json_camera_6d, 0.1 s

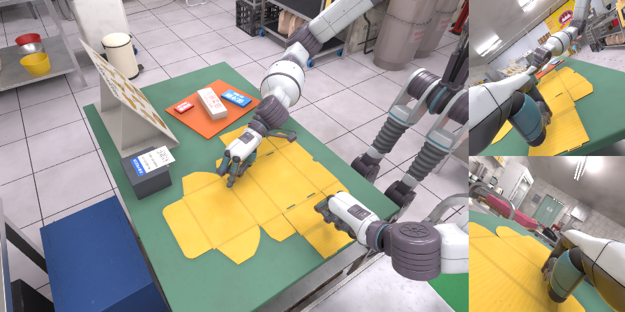R -14 78 912, -34 86 37, -61 10 -79, 0, tips 30 53 101, 26 59 153, 8 54 93. L 248 170 794, -20 43 88, 54 80 -27, 0, tips 30 -53 100, 26 -59 153, 9 -54 93. Base. Camera 731, -1 -69 -72
{"right": {"position": [-0.014, 0.078, 0.912], "rotation": [0.716, 0.495, -0.493, -0.610, 0.100, -0.786], "gripper": 0.000, "thumb": [0.030, 0.053, 0.101], "index": [0.026, 0.059, 0.153], "middle": [0.008, 0.054, 0.093]}, "left": {"position": [0.248, 0.170, 0.794], "rotation": [0.816, -0.424, 0.393, 0.543, 0.796, -0.268], "gripper": 0.000, "thumb": [0.030, -0.053, 0.100], "index": [0.026, -0.059, 0.153], "middle": [0.009, -0.054, 0.093]}, "base": [0.000, 0.000, 0.000]}

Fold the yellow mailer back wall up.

{"right": {"position": [-0.014, 0.085, 0.920], "rotation": [0.715, 0.495, -0.494, -0.612, 0.103, -0.784], "gripper": 0.000, "thumb": [0.031, 0.055, 0.101], "index": [0.026, 0.060, 0.154], "middle": [0.008, 0.054, 0.093]}, "left": {"position": [0.249, 0.183, 0.807], "rotation": [0.815, -0.426, 0.394, 0.545, 0.794, -0.270], "gripper": 0.000, "thumb": [0.030, -0.054, 0.100], "index": [0.026, -0.060, 0.153], "middle": [0.008, -0.054, 0.093]}, "base": [0.000, 0.000, 0.000]}
